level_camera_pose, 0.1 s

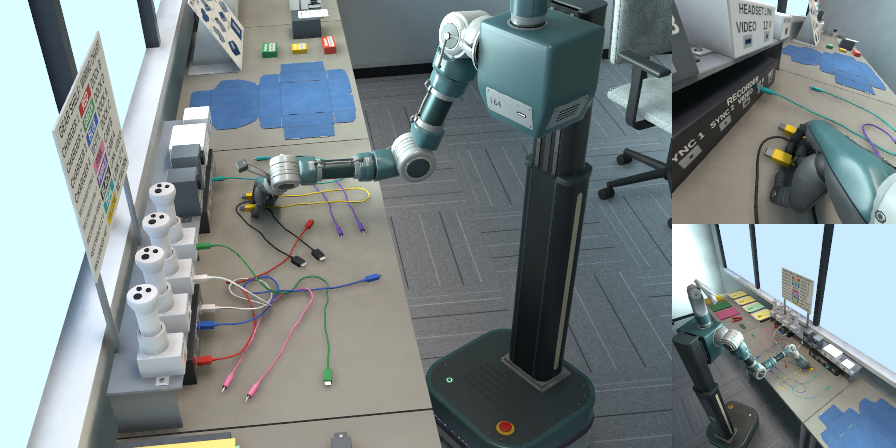R -279 1167 1765, -42 91 -4, -9 0 100, 15, tips 17 26 106, 17 68 107, 6 44 74, -9 40 66, -21 39 59. Base. Camera 1168, -3 57 82, 100 5 0
R430792691458591496491500600015t500500500i500500500m500500500r500500500l500500500 B500500500

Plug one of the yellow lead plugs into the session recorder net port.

R430793691458591496491500600015i500501500l501500499
